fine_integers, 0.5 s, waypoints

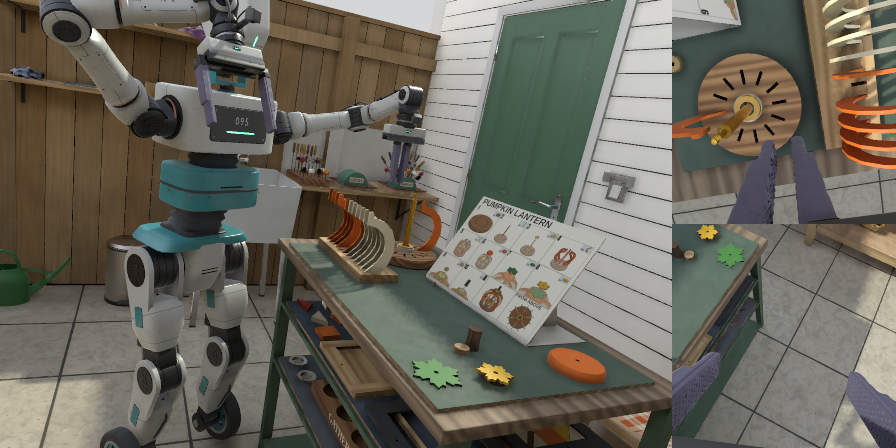R 442 -252 401, 49 -9 -87, -17 -99 0, 128. L 435 414 274, 1 1 -100, -53 -85 -2, 16. Base. Camera 1191 -903 459, -57 78 -24, 77 61 16
44158,-25177,40088,29779,-2534,7986,12800,43483,41428,27360,-30076,8565,-77,1602,0,0,0

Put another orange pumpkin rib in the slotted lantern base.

44150,-25178,40112,29778,-2534,7997,12800,38952,33851,24317,-30873,-5656,-100,1601,-2,-3,-1
